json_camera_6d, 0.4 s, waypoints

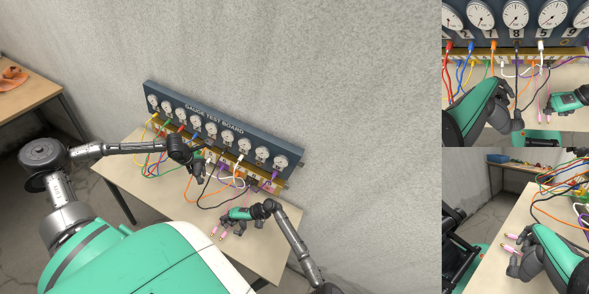R 37 350 922, -31 86 40, -86 -43 26, 15, tips 17 26 106, 17 69 108, 6 43 74, -10 41 66, -21 39 60. L -65 125 845, 27 89 36, -7 39 -92, 15, tips 17 -26 107, 17 -68 108, 6 -43 74, -10 -40 66, -22 -39 59. Base. Camera 967, 8 -63 -77
{"right": {"position": [0.037, 0.350, 0.922], "rotation": [-0.397, 0.262, -0.879, -0.862, -0.435, 0.260], "gripper": 0.015, "thumb": [0.017, 0.026, 0.106], "index": [0.017, 0.069, 0.108], "middle": [0.006, 0.043, 0.074], "ring": [-0.010, 0.041, 0.066], "little": [-0.021, 0.039, 0.060]}, "left": {"position": [-0.065, 0.125, 0.845], "rotation": [0.959, -0.224, -0.173, -0.074, 0.392, -0.917], "gripper": 0.015, "thumb": [0.017, -0.026, 0.107], "index": [0.017, -0.068, 0.108], "middle": [0.006, -0.043, 0.074], "ring": [-0.010, -0.040, 0.066], "little": [-0.022, -0.039, 0.059]}, "base": [0.000, 0.000, 0.000]}

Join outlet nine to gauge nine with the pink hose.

{"right": {"position": [0.037, 0.350, 0.921], "rotation": [-0.398, 0.263, -0.879, -0.862, -0.436, 0.260], "gripper": 0.016, "thumb": [0.017, 0.025, 0.106], "index": [0.017, 0.069, 0.108], "middle": [0.006, 0.043, 0.074], "ring": [-0.010, 0.040, 0.066], "little": [-0.022, 0.040, 0.059]}, "left": {"position": [-0.071, 0.157, 0.832], "rotation": [0.819, 0.160, -0.551, -0.570, 0.336, -0.750], "gripper": 0.015, "thumb": [0.017, -0.026, 0.107], "index": [0.017, -0.069, 0.108], "middle": [0.006, -0.043, 0.074], "ring": [-0.010, -0.041, 0.066], "little": [-0.021, -0.039, 0.058]}, "base": [0.000, 0.000, 0.000]}
